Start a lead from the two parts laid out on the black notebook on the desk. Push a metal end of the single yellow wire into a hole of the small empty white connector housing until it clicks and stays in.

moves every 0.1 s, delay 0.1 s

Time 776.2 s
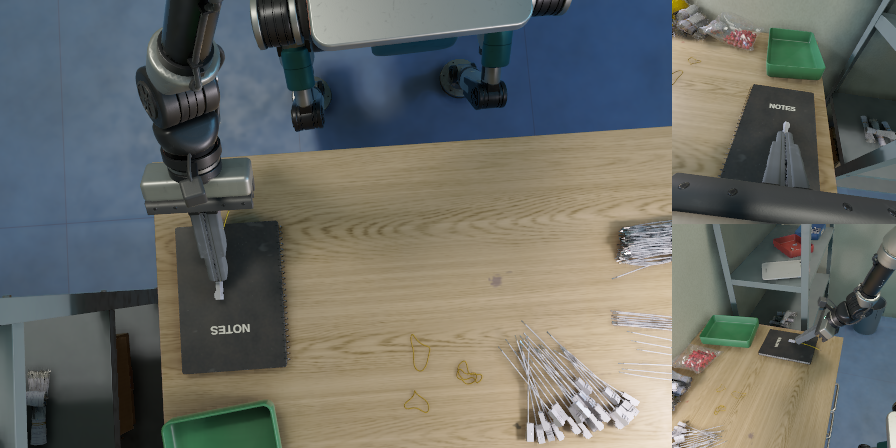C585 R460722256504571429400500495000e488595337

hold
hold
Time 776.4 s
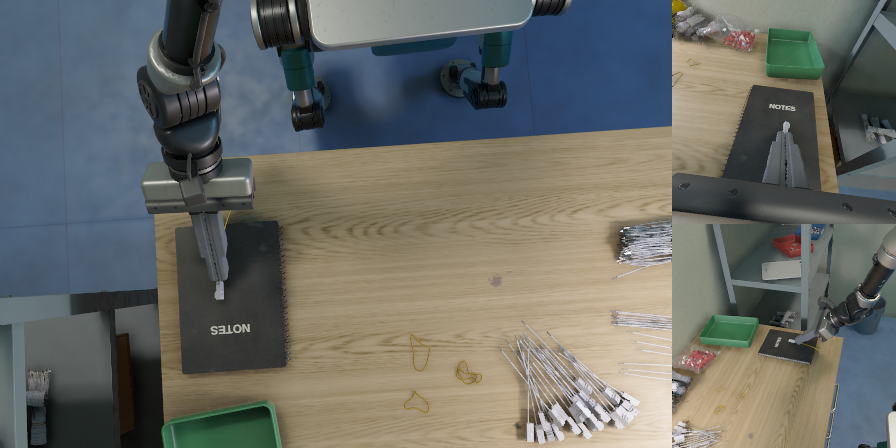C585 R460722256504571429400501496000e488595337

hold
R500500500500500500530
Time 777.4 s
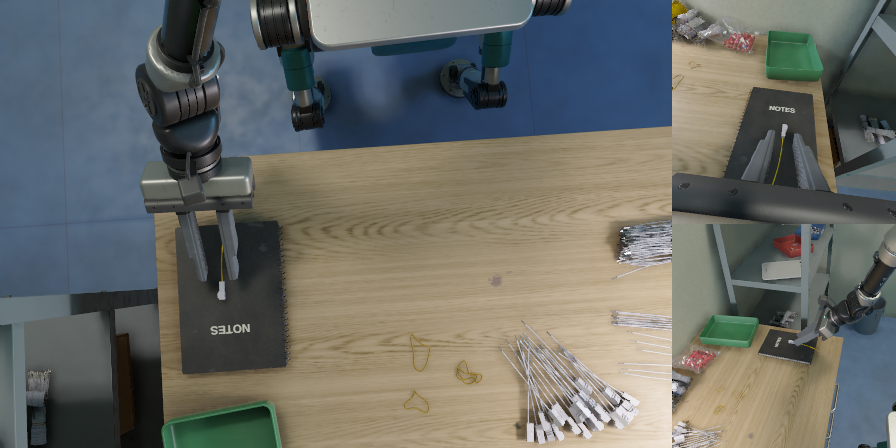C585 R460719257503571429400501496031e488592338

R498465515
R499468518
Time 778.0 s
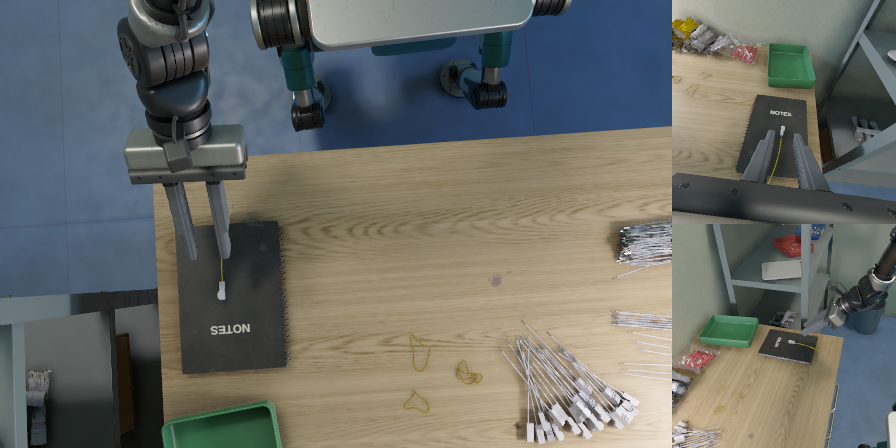C585 R459706264503571429400501496031e489579343

R500495504
R500499502
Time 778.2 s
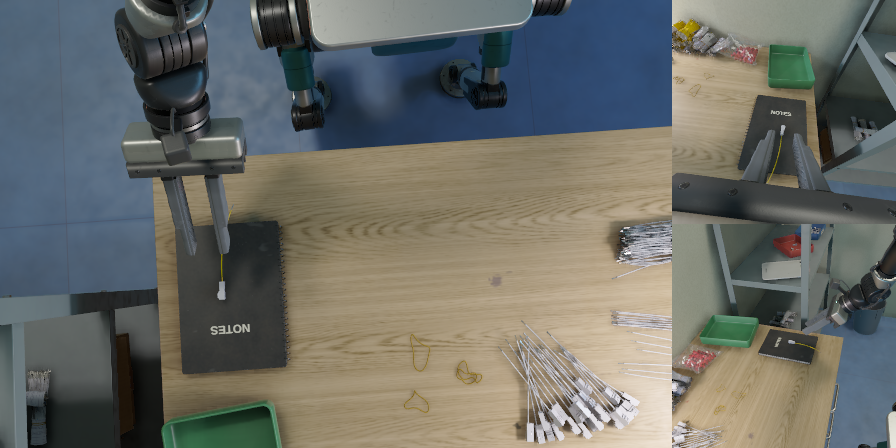C585 R459705265503571429400501496031e489578344

hold
R500500500
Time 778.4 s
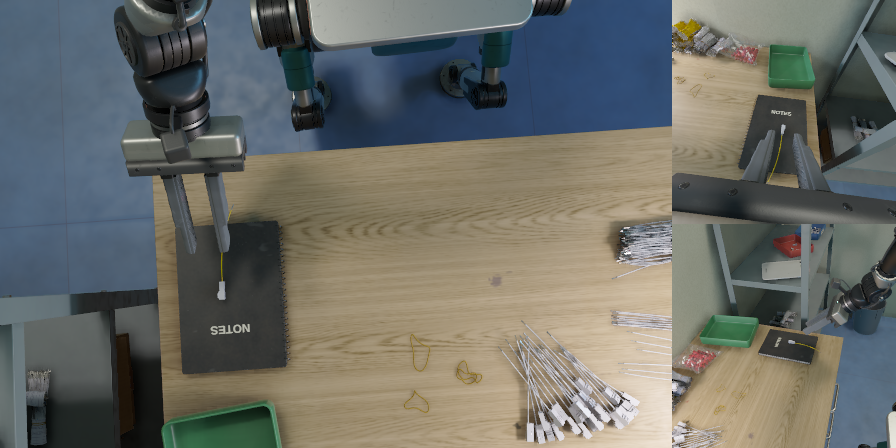C585 R459705265503571429400501496031e489578344

hold
hold
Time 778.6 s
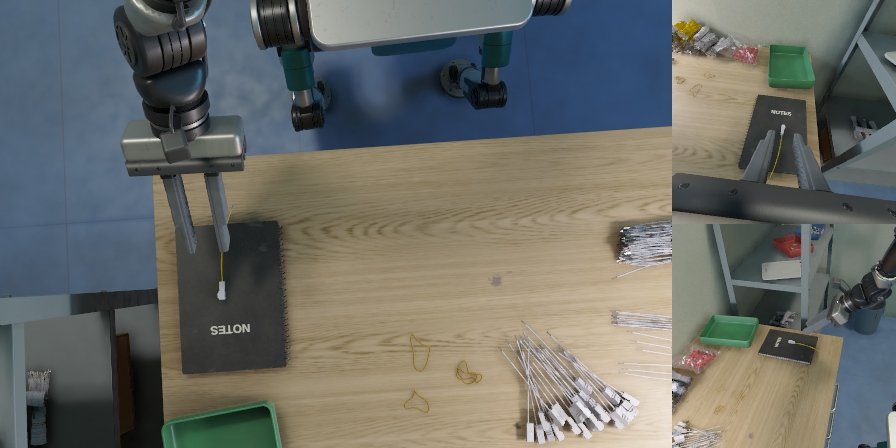C585 R459705265503571429400501496031e489578344

hold
hold
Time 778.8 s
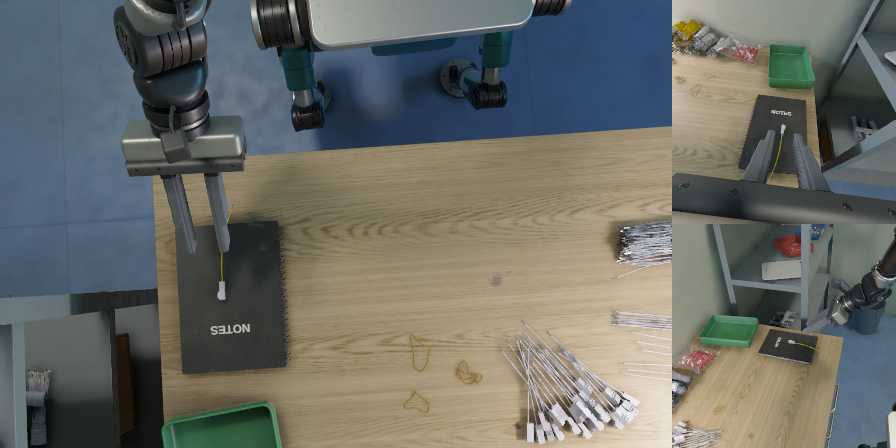C585 R459705265503571429400501496031e489578344

hold
hold
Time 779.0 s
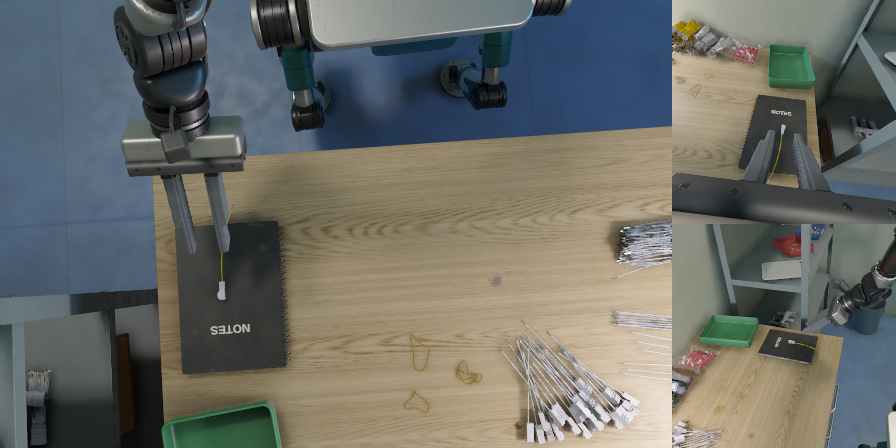C585 R459705265504571429400501496031e489578344

hold
hold
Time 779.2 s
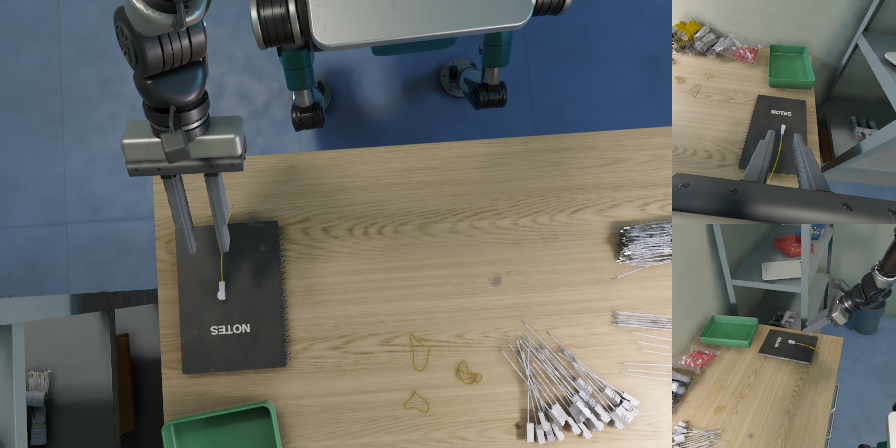C585 R459705265504571429400501496031e489578344

hold
hold
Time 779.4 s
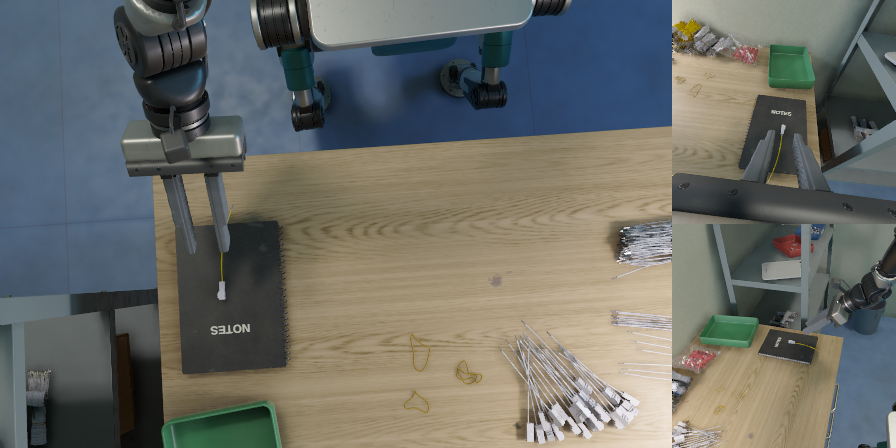C585 R459705265504571429400501496031e489578344

hold
hold
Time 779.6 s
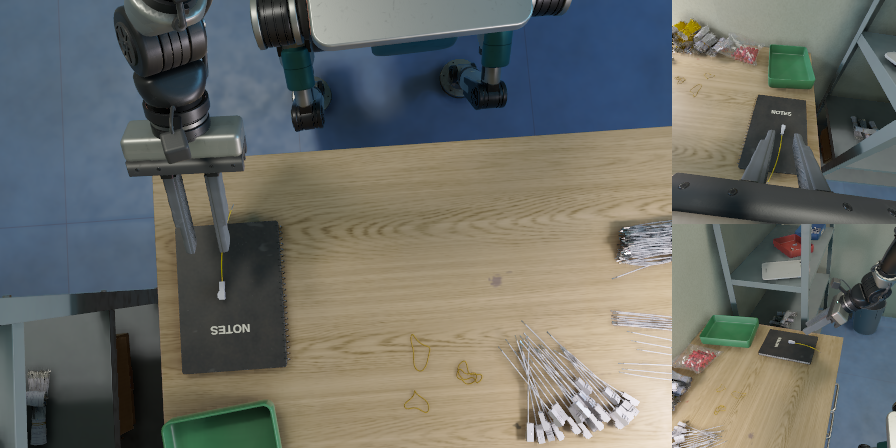C585 R459705265504571429400501496031e489578344

hold
hold
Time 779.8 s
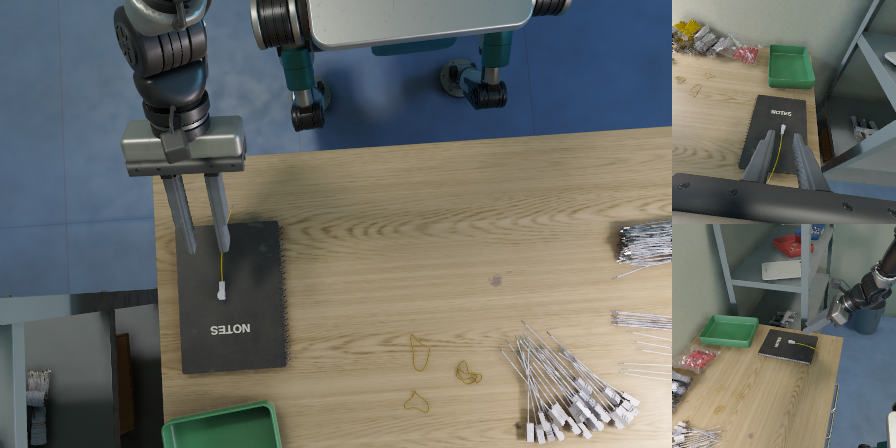C585 R459705265504571429400501496031e489578344

done
